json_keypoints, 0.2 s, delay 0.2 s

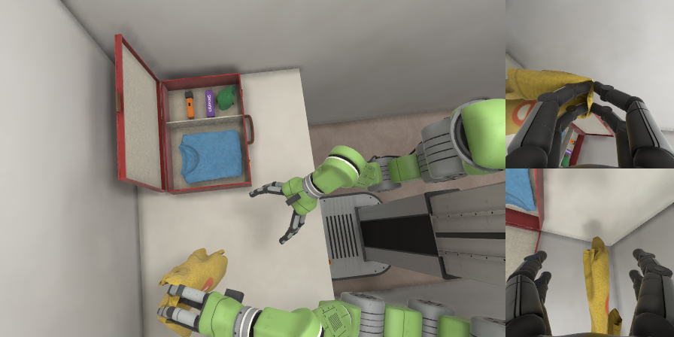R 463 -119 373, 63 30 -72, -44 90 0, 126, tips 19 -72 146, 18 72 147, -18 72 146, -18 -72 147. L 684 35 620, 87 -23 -44, 28 -51 82, 0, tips 19 9 145, 18 -6 143, -18 -8 144, -18 7 144. Base. Camera 515 -77 1257, -2 -19 -98, -99 12 -1
{"right": {"points": [387.2, -155.4, 458.6, 494.3, -184.9, 372.6, 430.8, -53.3, 372.5], "thumb": [18.9, -71.7, 146.4], "index": [18.4, 72.4, 146.7], "middle": [-18.4, 72.4, 146.4], "ring": [-18.4, -72.4, 146.8]}, "left": {"points": [579.4, 61.6, 671.9, 686.7, 29.5, 627.7, 681.1, 39.6, 611.4], "thumb": [18.8, 9.2, 145.0], "index": [18.4, -6.0, 143.1], "middle": [-18.4, -8.0, 144.0], "ring": [-18.4, 7.0, 144.2]}, "base": [0.0, 0.0, 0.000]}

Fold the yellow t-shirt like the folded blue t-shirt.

{"right": {"points": [387.1, -155.5, 458.7, 494.3, -185.0, 372.7, 430.7, -53.4, 372.5], "thumb": [18.9, -71.6, 146.5], "index": [18.4, 72.5, 146.8], "middle": [-18.4, 72.3, 146.5], "ring": [-18.4, -72.3, 146.8]}, "left": {"points": [579.6, 66.0, 672.1, 685.0, 29.6, 626.5, 681.7, 43.4, 612.4], "thumb": [18.5, -9.7, 134.8], "index": [18.4, 17.6, 129.4], "middle": [-18.4, 17.8, 129.0], "ring": [-18.4, -18.6, 129.6]}, "base": [0.0, -0.2, 0.000]}
